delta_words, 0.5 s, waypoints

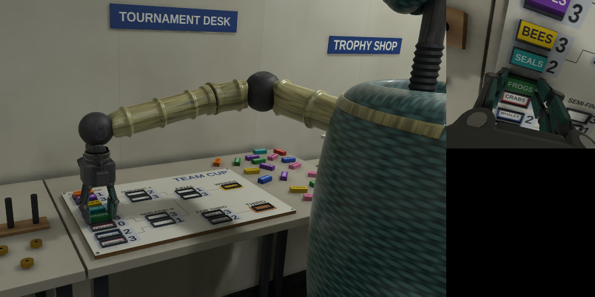R -306 519 1052, 0 100 0, 87 0 50, 55. Base. Camera 545, 2 29 96, 100 -5 0

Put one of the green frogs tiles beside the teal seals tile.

R down 1 near 1 tipaway 0 open 15 B500500500
